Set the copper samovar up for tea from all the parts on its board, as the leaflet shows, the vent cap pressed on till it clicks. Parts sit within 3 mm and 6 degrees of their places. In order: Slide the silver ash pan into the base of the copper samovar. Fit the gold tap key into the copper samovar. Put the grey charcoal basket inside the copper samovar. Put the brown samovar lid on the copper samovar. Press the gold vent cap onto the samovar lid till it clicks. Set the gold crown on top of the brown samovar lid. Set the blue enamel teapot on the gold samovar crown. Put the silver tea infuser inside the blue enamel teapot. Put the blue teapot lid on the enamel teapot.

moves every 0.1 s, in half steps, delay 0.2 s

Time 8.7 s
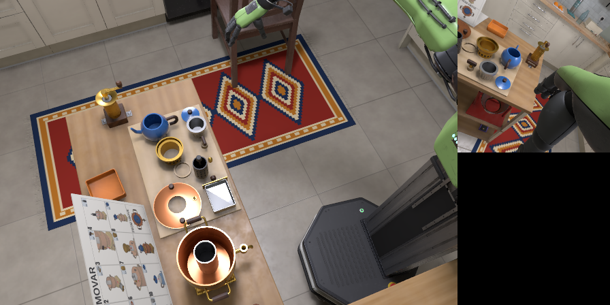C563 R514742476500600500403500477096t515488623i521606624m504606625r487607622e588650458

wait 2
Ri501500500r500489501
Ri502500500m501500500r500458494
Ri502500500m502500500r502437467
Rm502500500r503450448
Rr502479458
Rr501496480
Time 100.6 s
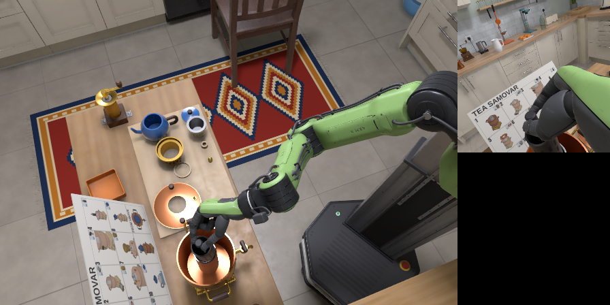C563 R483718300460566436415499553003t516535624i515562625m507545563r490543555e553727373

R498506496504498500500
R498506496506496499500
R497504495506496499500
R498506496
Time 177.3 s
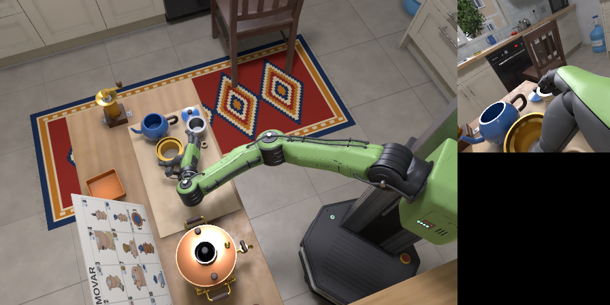C563 R452785396435553554561495579096t515476616i521618616m504619618r487619614e532759382

hold
hold
hold
hold
hold
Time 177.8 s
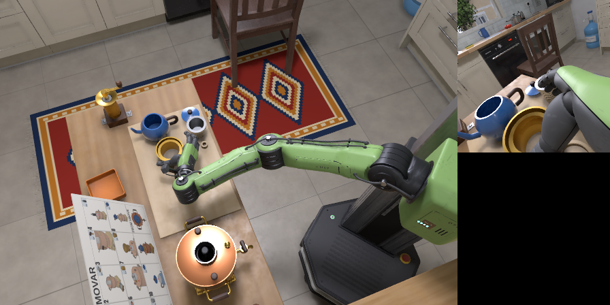C563 R450788397436557552563498578096t515476616i521618616m504619618r487619614e531760379

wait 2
R495512506500498500500
R487526514498494499500
R480538519497492501500
R477542520497490501500
R481538516497488501500
R486528511498490499500
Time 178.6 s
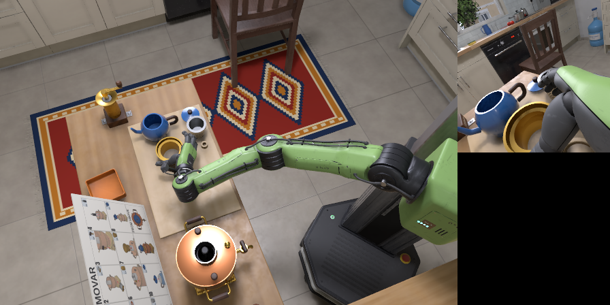C563 R448792399435557550560499580096t515476616i521618616m504619618r487619614e532761379

R493514505
R497504501500498500500
R498500499
Rt500501501i500497502m500495503r500495503
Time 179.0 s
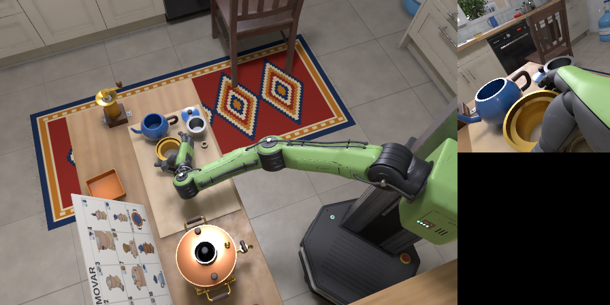C563 R445798402432558545555500584096t515476616i521618616m504619618r487619614e532763379

Rt500505503i500496503m500494504
Rm500494503r500495503
Ri500496503m500495503r500495503
Rt500502501i500495503m500495503r500496503
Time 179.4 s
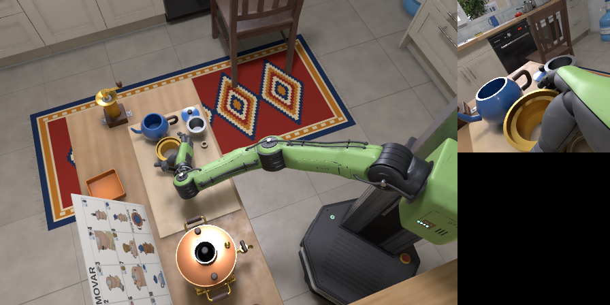C563 R444799402431558544554500584096t515477617i521616618m504615620r488616616e533763379

Ri500495503m500495503r500496503
Rt500502501i500494503m500495502r500495502
Rt500504502i500495503m500495501r500494502
Rt500504502i500495502m500495500r500494501
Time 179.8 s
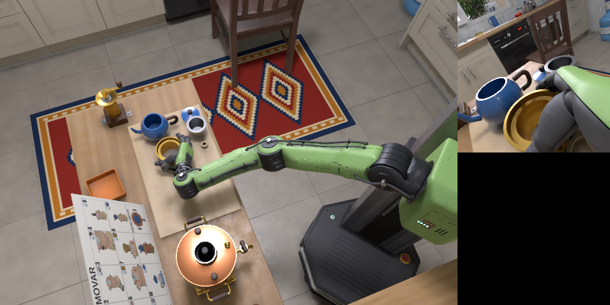C563 R444799402431558544554500584096t515481619i521610622m504609624r488610620e533763379

Rt500504502i500500499m500495500r500494500
Rt500499499m500495500r500495500
R499502497t500498499m500494500r500495500
Rm500495500r500495500
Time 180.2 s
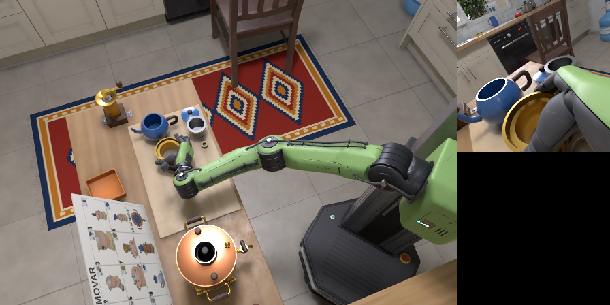C563 R445798402431558544554500584096t515485621i522606624m504602625r488603622e532763379

Rm500494500r500495500
R501500498500500500500m500494500r500495500
Rm500495500r500495500
Rm500495500r500495500
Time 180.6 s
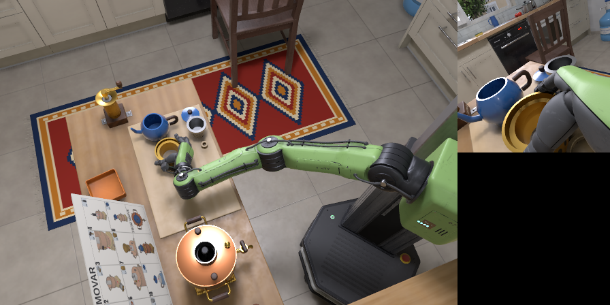C563 R445798401431558544554500584096t516482620i522606624m504596625r488596622e533763379

R500502500m500495500r500495500
Rm500495500r500495500
Rm500495500r500495500
Rt499506502i499495502m500499500r500503500
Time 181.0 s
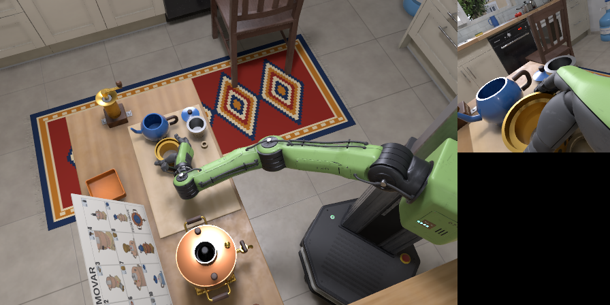C563 R445798401431558544554500584096t516482620i522606624m504589625r488590622e532763379

Rt499517505i499489503m500496500
Rt499528505i499483504m500493499
R501502503t499528504i499483504m500489499
Rt498524503i498482503m500487498
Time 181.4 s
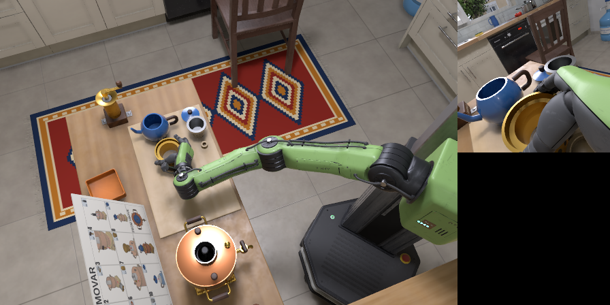C563 R444798401431558544554500584095t516486621i521603625m504588625r488590622e532763379

Rt498520502i497480504m501485498
hold
Ri496482504
hold
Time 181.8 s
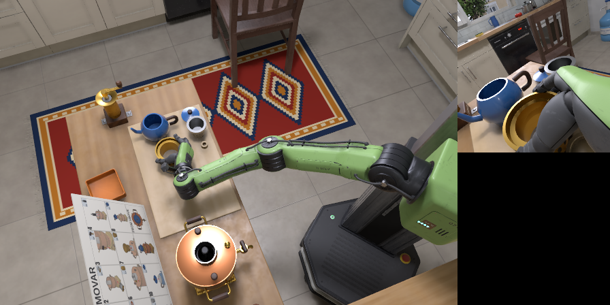C563 R445798401431558544554500584089t517492623i523603625m503589626r488591622e532763379

Rt497520502i496480504
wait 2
R498502504
R499494502500502500500
R499482502500504500500t496519502m502485498
R499470502499504502500
R501466498501504503500i496484503m504483497
R502476496
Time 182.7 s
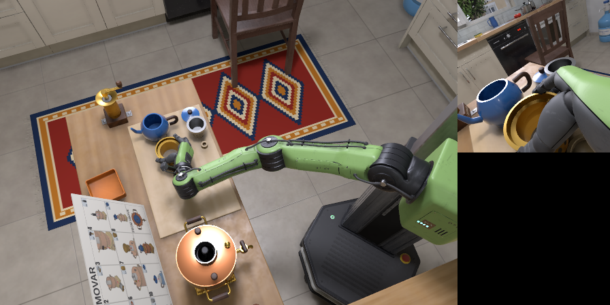C563 R445797402432558545555500583088t515493623i523601626m502590626r488591622e532762379

hold
hold
hold
Rt500518502i495483503
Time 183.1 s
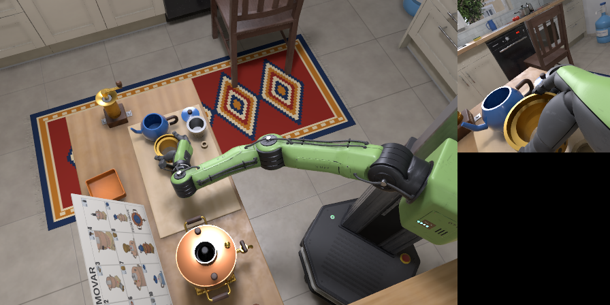C563 R445792401432557547557500582088t514493623i523601626m502591626r488591622e531760379

R500498500
R492498498500494500500
R481496493499488502500
R469494490501478503500
R461492488503472504500
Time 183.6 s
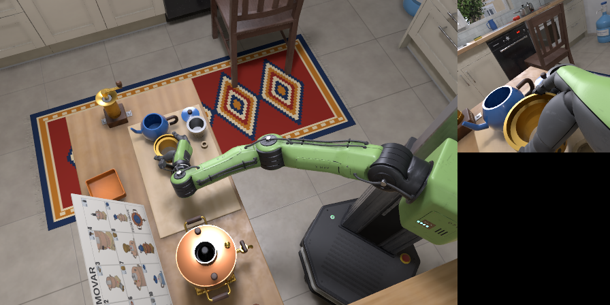C563 R444792401432557546556500583088t515492623i522601626m502591626r488591622e531760379

R455492483505466504500
R452492479504464506500
R454492476504462506500
R456490477506462505500
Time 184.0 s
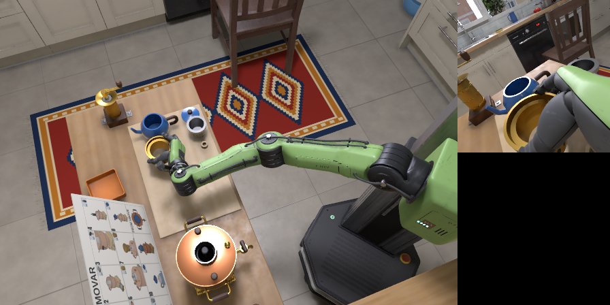C563 R436791398423555533539500592088t515492623i522601626m502591626r488591622e532759381

R458490477507462503500
R461490479506462505500
R463492480506464505500t501517502i495483503m504482497
R466490479506464505500
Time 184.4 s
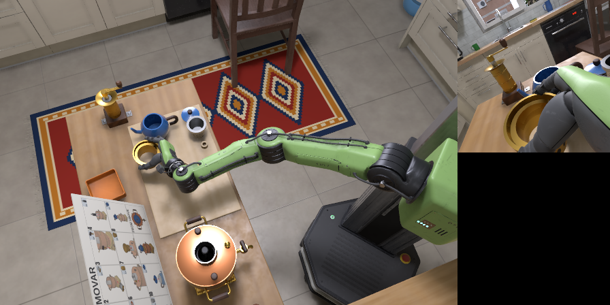C563 R426789393415551513513497599088t515492623i522601626m502591626r488591622e532758384

R467488480507462503500
R472488480507462503500
R475486479507464503500
R477482478506464505500t498517502i495483503m504483497
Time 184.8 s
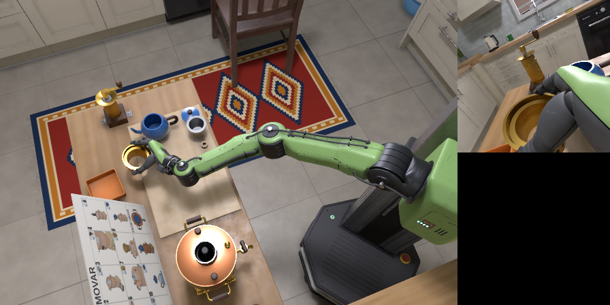C563 R418788388413548492486492599088t517492623i521600626m503590627r488591622e533756387

R480482477505462504500
R484478477505462504500
R489476477505464503500
R491472473505464503500t497517502
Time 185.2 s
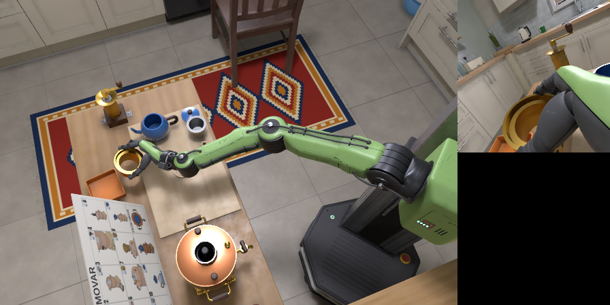C563 R413785383416546471461486591088t517492623i521600626m503590627r488591622e533752390

R494472471504464502500
R497468470504464502500
R502464468504466502500
R504460464504466500500
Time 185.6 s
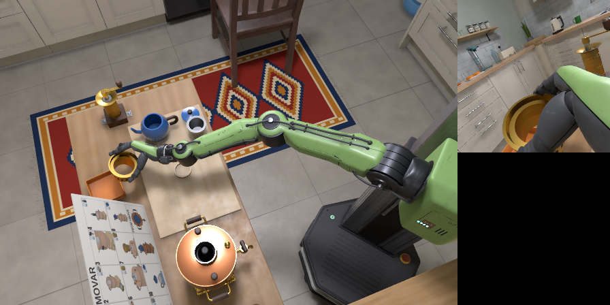C563 R411779376426546451439482577088t516492623i520600626m503590627r488591622e533746392

R508458460505464498500
R511462459504466497500t497517502m504483497
R508470475501478498500
R507488490
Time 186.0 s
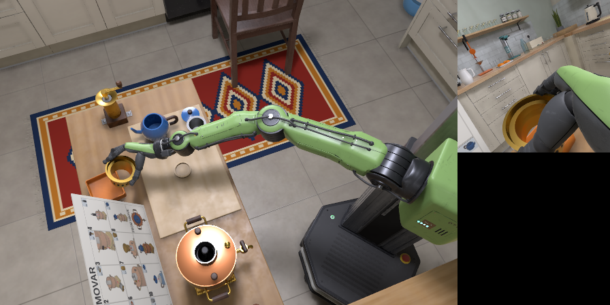C563 R412773368440548435421481558089t515492623i520600626m503590627r488591621e531740392

hold
R500498500
R501496498502498501500
R508478479503484499500
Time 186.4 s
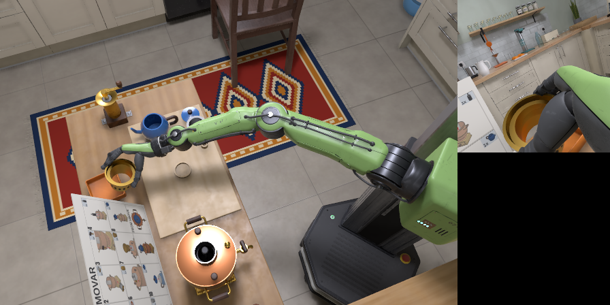C563 R414769365447548430416481550089t514492623i520600626m503591627r488591621e531736392

R518460458502470496500
R524452445503462495500
R530452441503462495500
R534454439501462494500
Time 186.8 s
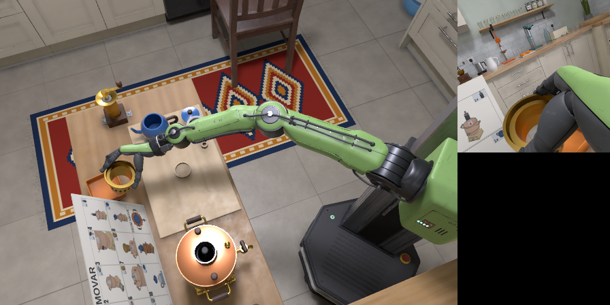C563 R415765360456550425411481541089t514492623i520600626m503591627r488591621e530733392

R539452437501462494500
R545456435503462495500
R547450434502462496500
R554452433502462496500
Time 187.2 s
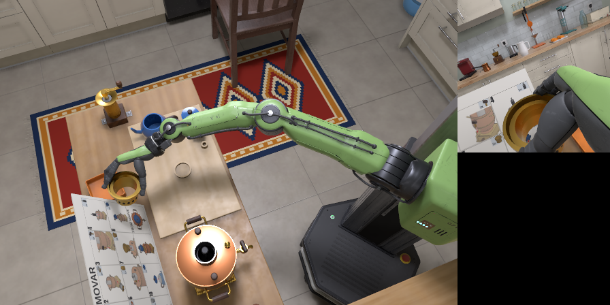C563 R423756347480552417402485514089t514492623i520600626m503591627r488591622e529726389

R556452434502462496500
R560452436502462496500t499516502
R564452435502462496500
R568452437502462496500
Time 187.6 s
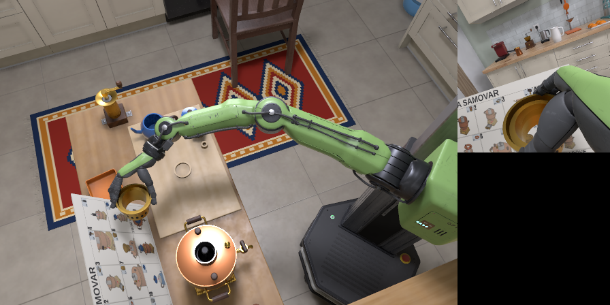C563 R434747333505554416402488487089t514492623i520600626m503591627r488591621e528719386

R571454441502462496500
R573454444503462499500
R577456446502462501500
R580458449500462500500
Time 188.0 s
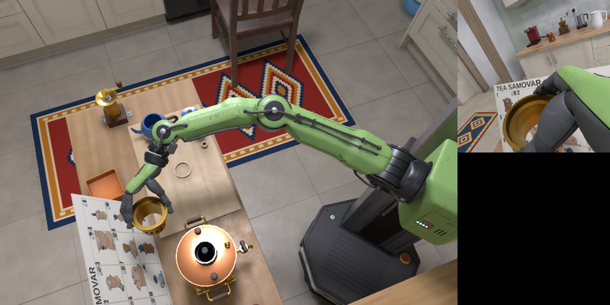C563 R447738322526554420407491464089t514492623i520600626m503591627r488591621e528712383

R582462455500462500500
R582470457501462503500
R583482462500462504500
R579504469498464504500
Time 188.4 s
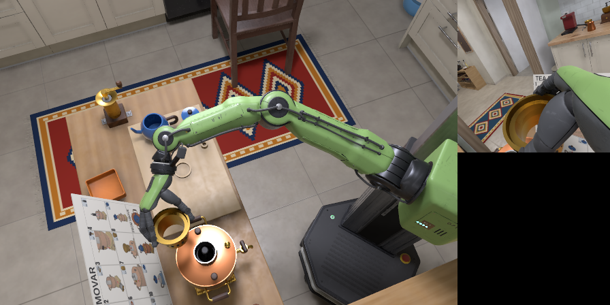C563 R466729310548555432422491437089t514492623i520600626m503591627r488591621e529706382

R568524475498468504500
R543536485499480502500t500516502i496482503
R519538493
R504524500498498499500
